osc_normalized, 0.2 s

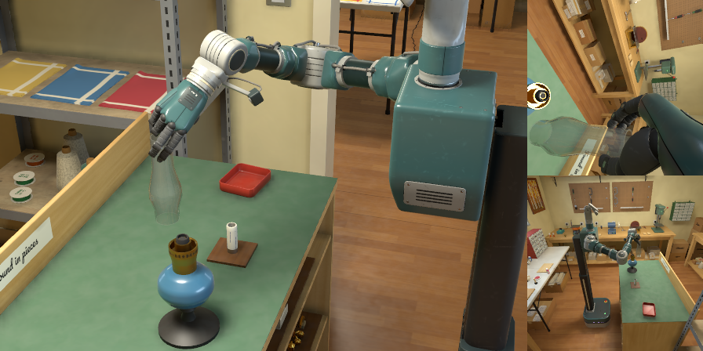R 564 46 404, 58 2 -82, -5 100 -1, 37, tips 15 19 124, 24 71 126, 6 71 125, -10 41 57, -21 40 52. Base. Camera -16 1262 1084, 26 -83 -49, -96 -29 -1

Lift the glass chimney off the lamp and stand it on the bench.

[0.114, -0.110, -0.232, -0.007, -0.010, -0.108, 0.54, 0.000, 0.000, 0.000, 0.000, 0.000, 0.000, 0.000, 0.000, 0.000, -0.006, 0.007, -0.006, -0.003, 0.008, -0.007, 0.000, 0.000, 0.000]
